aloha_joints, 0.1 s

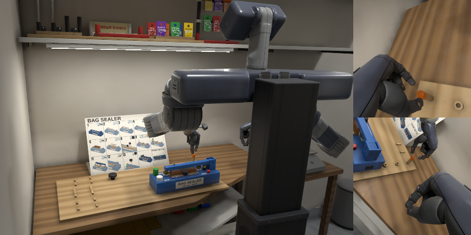R joints 73 58 -74 100 76 -75 -28, 473 -267 180, 0 0 -100, 70 71 0, 0, tips 11 46 124, 19 54 124, 6 44 68, -10 41 60, -22 40 54. L joints -1 69 -76 37 72 -45 -9, 659 -63 92, 0 0 -100, -72 69 0, 15, tips 15 -26 125, 15 -68 125, 6 -43 74, -10 -40 66, -22 -39 60. Torso joints 647. Base. Camera -737 489 657, 92 -29 -25, -30 -95 3
[-0.019, 1.208, -1.325, 0.650, 1.253, -0.779, -0.157, 0.15, 0.015, -0.026, 0.125, 0.015, -0.068, 0.125, 0.006, -0.043, 0.074, -0.010, -0.040, 0.066, -0.022, -0.039, 0.060, 1.271, 1.011, -1.293, 1.738, 1.333, -1.314, -0.489, 0.00, 0.011, 0.046, 0.124, 0.019, 0.054, 0.124, 0.006, 0.044, 0.068, -0.010, 0.041, 0.060, -0.022, 0.040, 0.054, 0.647, 0.000, 0.000, 0.000]

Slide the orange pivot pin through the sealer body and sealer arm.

[-0.033, 1.184, -1.316, 0.616, 1.255, -0.753, -0.187, 0.16, 0.015, -0.026, 0.125, 0.015, -0.069, 0.126, 0.006, -0.044, 0.073, -0.010, -0.040, 0.066, -0.021, -0.039, 0.060, 1.271, 1.011, -1.293, 1.738, 1.333, -1.314, -0.489, 0.00, 0.013, 0.048, 0.123, 0.019, 0.052, 0.123, 0.006, 0.044, 0.067, -0.010, 0.041, 0.060, -0.021, 0.040, 0.055, 0.647, 0.000, 0.000, -0.001]
